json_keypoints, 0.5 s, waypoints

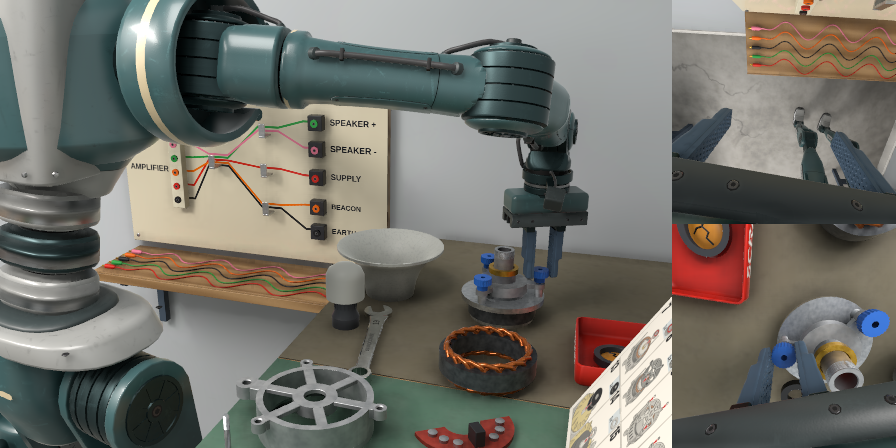R 454 -492 85, 0 0 -100, -57 82 0, 25. L 443 372 251, 0 0 -100, 0 -100 0, 110. Base. Camera -543 -737 481, 81 49 -31, 51 -86 -2
{"right": {"points": [454.3, -491.0, 204.7, 467.1, -510.1, 84.8, 441.5, -473.1, 84.6]}, "left": {"points": [442.6, 371.5, 370.9, 442.6, 306.5, 250.9, 442.5, 436.5, 250.9]}, "base": [0.0, 0.0, 0.000]}

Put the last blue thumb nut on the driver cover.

{"right": {"points": [453.6, -490.7, 204.7, 481.3, -503.4, 84.8, 426.6, -478.8, 84.6]}, "left": {"points": [442.4, 371.8, 370.9, 442.4, 306.8, 250.9, 442.4, 436.8, 250.9]}, "base": [0.0, 0.1, 0.000]}
